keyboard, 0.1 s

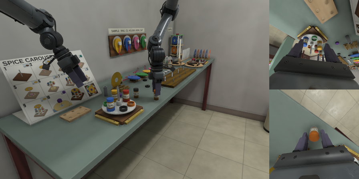R 115 333 858, -1 100 0, 17 0 -99, 44. L -250 211 698, 45 89 4, -8 0 100, 70. Base. Camera 1164, -1 35 94, 100 3 0

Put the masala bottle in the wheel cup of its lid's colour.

R> x40
